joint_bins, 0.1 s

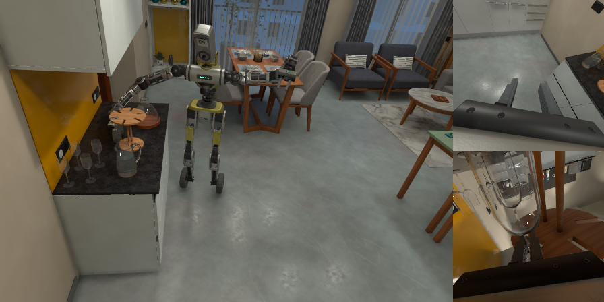R joints 18 67 -42 50 25 69 51, 490 -524 197, 85 48 21, -49 87 0, 7. L joints 34 97 9 78 -70 87 -21, 396 551 527, 74 -20 -64, -25 -97 0, 42. Torso joints 466. Base. Camera 2176 377 1211, -82 -6 -57, -13 99 9

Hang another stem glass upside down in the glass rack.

129 126 127 127 126 128 128 1 128 128 128 128 128 128 128 98 128 128 128 128
